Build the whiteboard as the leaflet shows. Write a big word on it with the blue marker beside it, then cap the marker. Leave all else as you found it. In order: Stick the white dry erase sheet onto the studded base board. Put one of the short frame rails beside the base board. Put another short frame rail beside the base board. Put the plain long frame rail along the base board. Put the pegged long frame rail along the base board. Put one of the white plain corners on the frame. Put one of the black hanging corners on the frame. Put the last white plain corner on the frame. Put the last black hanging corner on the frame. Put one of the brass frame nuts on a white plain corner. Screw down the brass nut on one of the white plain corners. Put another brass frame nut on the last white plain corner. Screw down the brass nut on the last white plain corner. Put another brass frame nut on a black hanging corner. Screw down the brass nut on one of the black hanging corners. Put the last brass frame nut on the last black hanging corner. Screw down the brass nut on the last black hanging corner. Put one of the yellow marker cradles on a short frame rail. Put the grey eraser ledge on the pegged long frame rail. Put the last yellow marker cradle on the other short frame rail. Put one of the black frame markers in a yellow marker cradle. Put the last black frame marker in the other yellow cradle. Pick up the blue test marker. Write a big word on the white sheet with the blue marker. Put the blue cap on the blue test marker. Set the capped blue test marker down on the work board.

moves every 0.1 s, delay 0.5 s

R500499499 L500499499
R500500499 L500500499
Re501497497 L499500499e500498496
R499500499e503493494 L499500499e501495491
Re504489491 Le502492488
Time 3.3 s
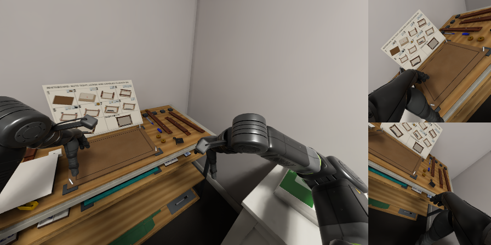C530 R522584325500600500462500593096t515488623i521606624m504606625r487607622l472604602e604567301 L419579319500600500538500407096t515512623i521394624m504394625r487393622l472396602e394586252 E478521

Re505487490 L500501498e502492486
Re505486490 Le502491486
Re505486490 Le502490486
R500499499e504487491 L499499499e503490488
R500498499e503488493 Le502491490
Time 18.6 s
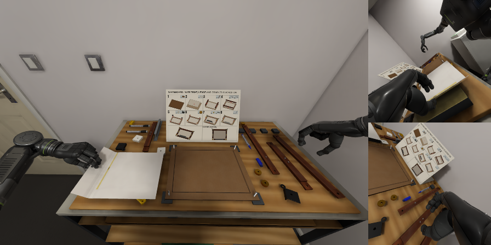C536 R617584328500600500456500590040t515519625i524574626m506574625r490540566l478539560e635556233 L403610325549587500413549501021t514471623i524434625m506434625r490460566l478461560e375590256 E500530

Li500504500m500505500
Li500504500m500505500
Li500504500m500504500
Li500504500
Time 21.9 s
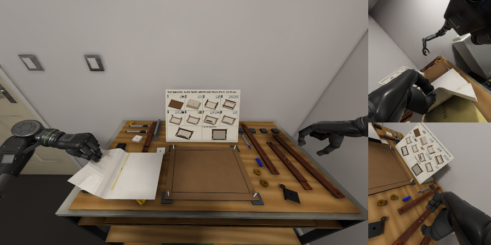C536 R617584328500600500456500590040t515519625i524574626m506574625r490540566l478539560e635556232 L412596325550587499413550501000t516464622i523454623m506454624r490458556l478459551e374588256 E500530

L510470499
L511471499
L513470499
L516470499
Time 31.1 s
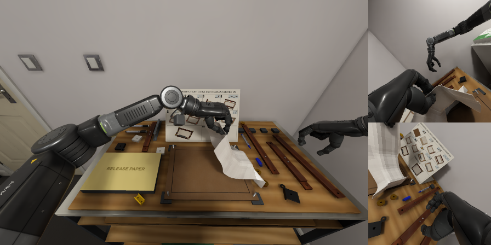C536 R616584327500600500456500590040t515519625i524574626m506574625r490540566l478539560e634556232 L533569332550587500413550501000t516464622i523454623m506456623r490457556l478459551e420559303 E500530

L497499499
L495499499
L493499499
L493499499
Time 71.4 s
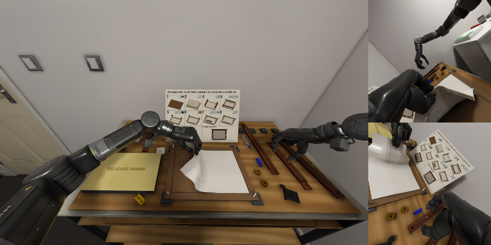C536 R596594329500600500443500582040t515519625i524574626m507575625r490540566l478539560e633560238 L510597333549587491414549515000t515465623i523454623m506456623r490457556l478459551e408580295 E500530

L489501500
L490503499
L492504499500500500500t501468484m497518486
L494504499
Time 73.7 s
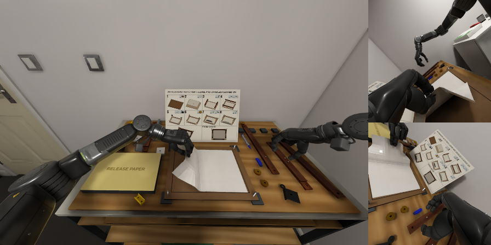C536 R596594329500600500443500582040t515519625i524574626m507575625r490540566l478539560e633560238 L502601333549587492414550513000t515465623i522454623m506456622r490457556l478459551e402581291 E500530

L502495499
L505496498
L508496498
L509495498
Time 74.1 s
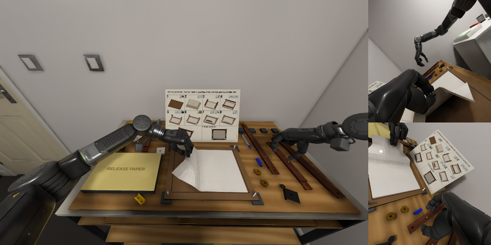C536 R596594329499600500443500582040t515519625i524574626m507575625r490540566l478539560e633560238 L502601333549587492414550514000t515465623i522454623m506456622r490457556l478459551e402581291 E500530

L509495498
L509493498
L509494499
L508496499t502468484i496512493m498517488
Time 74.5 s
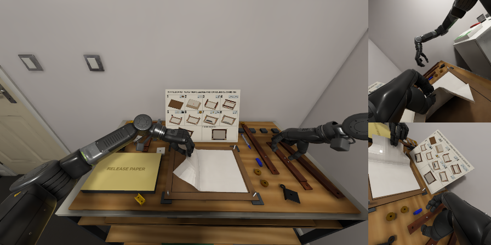C536 R596594329500600500443500582040t515519625i524574626m507575625r490540566l478539560e633560238 L504600333549587492414550514000t515465623i522454623m506456622r490457556l478459551e404581292 E500530

L507497499
L505497499
hold
hold
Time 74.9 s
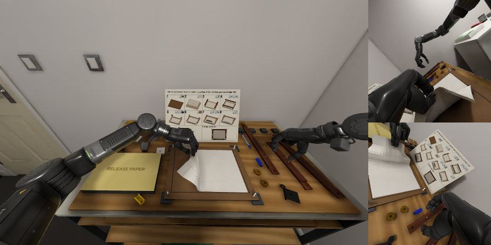C536 R596594329500600500443500582040t515519625i524574626m507575625r490540566l478539560e633560238 L507598333549587492414550514000t515465623i522454623m506457622r490457556l478459551e406580293 E500530

hold
L497499499
L494500499
L489502500
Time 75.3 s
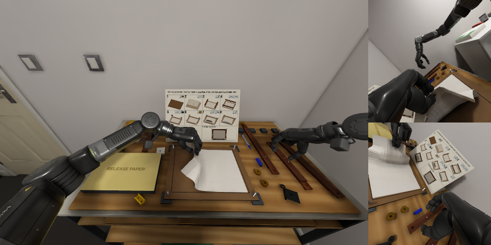C536 R596594329500600500443500582040t515519625i524574626m507575625r490540566l478539560e633560238 L511597333549587492414550514000t515465623i523454623m506457623r490457556l478459551e408580294 E500530

L485504500
L482506500
L482507500500499500500e488501493
L483507500
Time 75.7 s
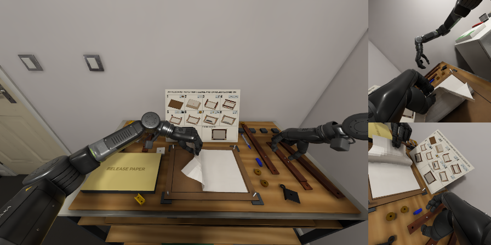C536 R596594329500600500443500582040t515519625i524574626m507575625r490540566l478539560e633560238 L511597333549587492414550513000t515465623i523454623m505457623r490457556l478459551e408580294 E500530

L484508500500499500500
L485511499500498500500
L486513499500498500500
L488514499500498500500
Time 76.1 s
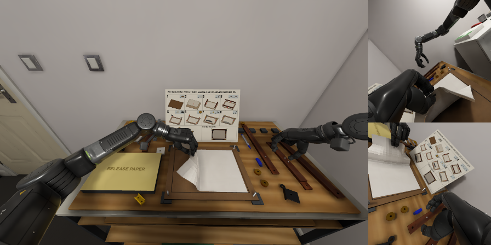C536 R596594329500600500443500582040t515519625i524574626m507575625r490540566l478539560e633560238 L505599333549587492414550513000t515465623i523454623m505457623r490457556l478459551e405581292 E500530

L490515499
L492515499500498500500
L494515499
L496511499t503467484i496511494m498517487
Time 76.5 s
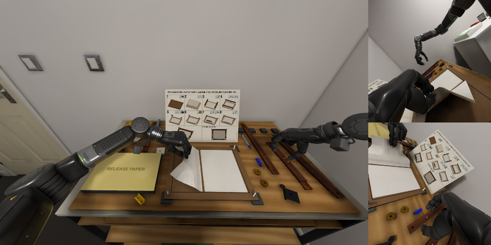C536 R596594329499600500443500582040t515519625i524574626m507575625r490540566l478539560e633560238 L499604333549587493414550512000t515465623i523454623m506456623r490457556l478459551e400583289 E500530

L497508499500499501500
L498503499
Lt503468484i496513493
hold
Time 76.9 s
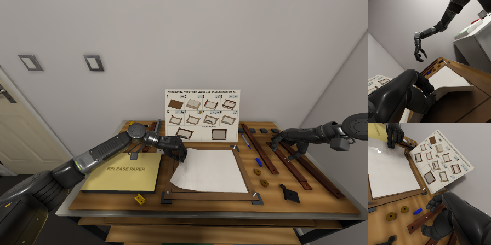C536 R596594329500600500443500582040t515519625i524574626m507575625r490540566l478539560e633560238 L495611333550587495414550509000t515465623i523455623m506456623r490457556l478459551e398587285 E500530

hold
Lt501483494i498506497m499510494
Lt500499500i499500500m500501500
Lt500501500i499499500m500499500
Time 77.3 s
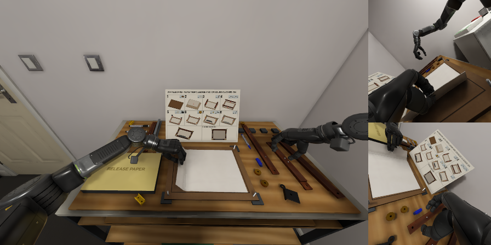C536 R596594329500600500443500582040t515519625i524574626m507575625r490540566l478539560e633560238 L494614333549587495413549509000t515465623i522454623m506456623r490457556l478459551e398588285 E500530

Lt500501500i500498500m500498500
L499499499t500501499i500497500m500497500
L499499499500500499500t500502499i500497500m500497500
Lt500507500i501488501m500487501r500501502l500500502
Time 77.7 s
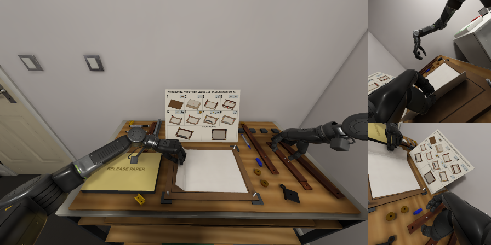C536 R596594329500600500443500582040t515519625i524574626m507575625r490540566l478539560e633560238 L494614333549587495413549509000t515466623i523455623m506456623r490457556l478459551e397588285 E500530

Lt500508501i501487502m500485501r500502506l500501503
Lt500507502i501489502r500501505l501502506
Lt500505501i501494501m501493501r500501503l500501504
L498499499t499502501r500500502
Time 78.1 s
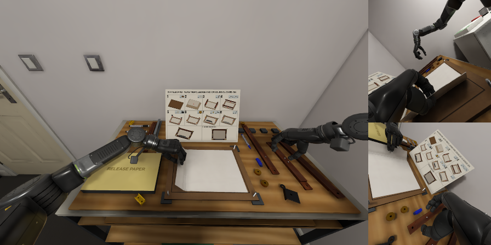C536 R596594329500600500443500582040t515519625i524574626m507575625r490540566l478539560e633560238 L494614333549587495413549508000t515468623i522452623m506453624r490457556l478459551e397588285 E500530

L496500499r500500502l500500502
L492500499t499500500r500500502e495496499
L488501500t499499500r500500502
L485502500t500498500r500500502l501500502
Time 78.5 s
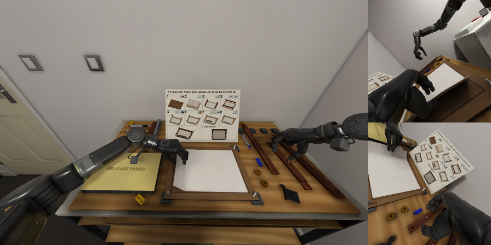C536 R596594329500600500443500582040t515519625i524574626m507575625r490540566l478539560e633560238 L494614333550587495414550508022t515476624i523439625m506439624r490459561l478460555e397588284 E500530

L482502500
L482501499t500499500
L483500499t500498499r500501501
L483494499t500497499
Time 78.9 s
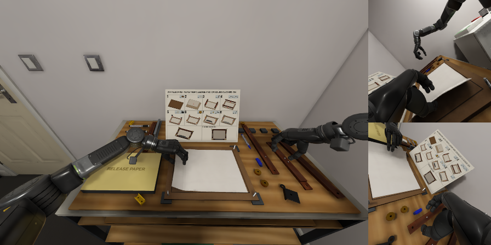C536 R596594329500600500443500582040t515519625i524574626m507575625r490540566l478539560e633560238 L493615333550587495414550508025t515477625i524437625m507437625r490459563l478460557e396588284 E500530

L483485500t500496500
L483477499t500496500
L484471499
L487472499
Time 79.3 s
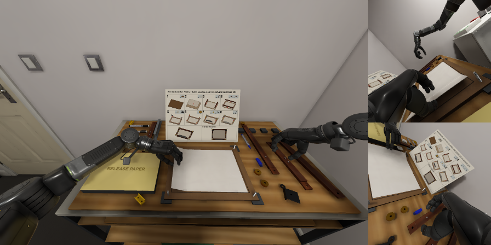C536 R596594329500600500443500582040t515519625i524574626m507575625r490540566l478539560e633560238 L486616333550587495414550508023t515475625i524437625m507437625r490459565l479460559e393588281 E500530

L491479499e494487500
L495488499
L497494499
hold
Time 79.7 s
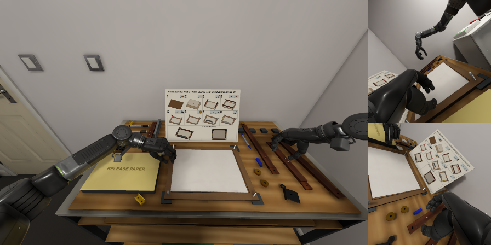C536 R596594329499600500443500582040t515519625i524574626m507575625r490540566l478539560e633560238 L480611333550587495414550508019t515471624i524437625m507437625r490460566l479460559e389585279 E500530

hold
hold
L502501500500500503500t500506500i500493500m500493500
L506503502500499505500t500511500i500488500m500489500
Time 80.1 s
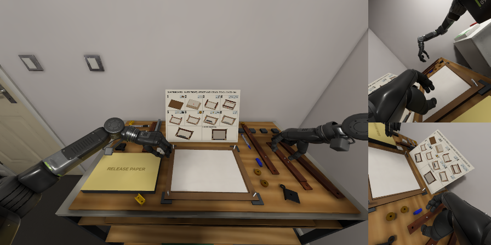C536 R596594330500600500443500582040t515519625i524574626m507575625r490540566l478539560e633560238 L476602334550587495414550508018t515470624i524437625m507437625r490460566l479460559e387581279 E500530

L512506504501498509500
L517509506501498513500
L521510507501498516500
L522512509501497517500
L522512509501497517500
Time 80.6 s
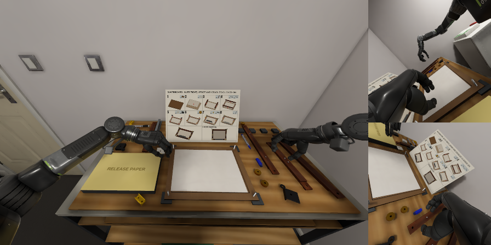C536 R596594330500600500443500582040t515519625i524574626m507575625r490540566l478539560e633560238 L477603334547588495412547508028t515475624i524432625m507431625r490460566l479460559e388580281 E500530

L522513508502497517500
L519513507502497515500
L515515506502497512500
L509516503501498508500e515495509
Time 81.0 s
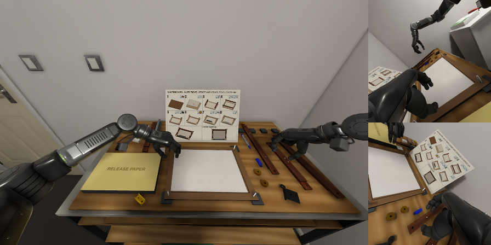C536 R596594330500600500443500582040t515519625i524574626m507575625r490540566l478539560e633560238 L483607337530595497405530506040t515481624i524426625m507426625r490460566l479460559e393577286 E500530

L504516501500499504500
L501514500500500502500
L500512499
L499509499
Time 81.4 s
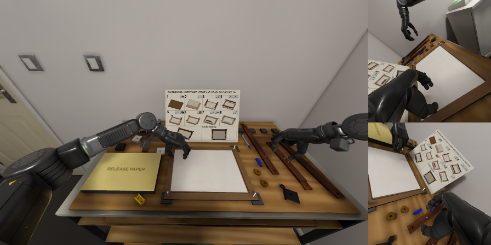C536 R596595329500600500443500582040t515519625i524574626m507575625r490540566l478539560e633560238 L492615341505600500400505502040t515481624i524425625m507426625r490460566l479460559e405571296 E500530

L499506499
L499505499
Li500500501
L499505499500500500500m499499501
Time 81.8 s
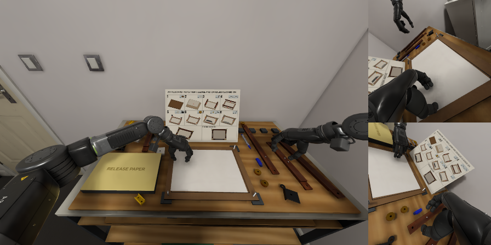C536 R596594329500600500443500582040t515519625i524574626m507575625r490540566l478539560e633560238 L493620341501600499400501501040t515481624i524425625m507426625r490460566l479460559e408571297 E500530

hold
Li499499501m499499501
L498506499t500499501m500499501
hold
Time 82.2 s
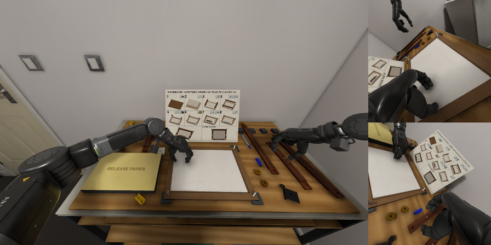C536 R596594330500600500443499582040t515519625i524574626m507575625r490540566l478539560e633560238 L493622342501600500400501501040t515481624i524426625m507427625r490460566l479460559e408572297 E500530

L498503499t501498500i500498500
L498499499i500498500m500498500
L498490499i500498500
L498478499
L496471501501500500500t500501500i500500499m500501500
L490471505i500501500
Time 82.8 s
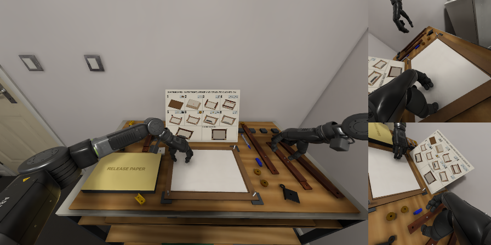C536 R596594330500600500443500582040t515519625i524574626m507575625r490540566l478539560e633560238 L493621342502600500400502501040t515481625i523427626m506426626r490460566l479460559e408572297 E500530

L479478511502500500500t499503500i500499500m500499500e492487498
L467486519503500500500e488490496
L459493525504500500500e487495494
L455497527504500500500t500501500e489498495
